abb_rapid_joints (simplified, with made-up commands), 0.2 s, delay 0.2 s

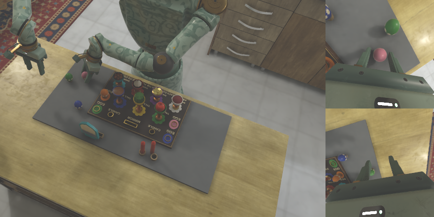R joints 126 55 -124 94 -106 81 13, 569 -352 163, 13 -1 -99, -1 -100 1, 50. L joints 77 -15 -92 77 72 -87 -104, 435 -218 37, 28 -30 -91, -71 -70 1, 50. Torso joints 224. Base. Camera 1069 330 1096, -50 -12 -86, -37 92 9
T_ROB_R: MoveAbsJ [126.4,54.6,-124.0,94.0,-105.8,81.4,12.8], v10, fine, tool0;
T_ROB_R: g_MoveTo 50.4;
T_ROB_L: MoveAbsJ [77.0,-15.0,-91.8,77.3,71.8,-86.8,-104.5], v10, fine, tool0;
T_ROB_L: g_MoveTo 49.7;
Set_torso [224.3];
Set_base [0.0,0.0,0.0];

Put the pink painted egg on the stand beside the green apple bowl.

T_ROB_L: MoveAbsJ [77.6,-15.1,-91.7,77.7,72.5,-87.8,-103.9], v20, fine, tool0;
T_ROB_L: g_MoveTo 32.7;
Set_base [0.0,0.1,0.0];
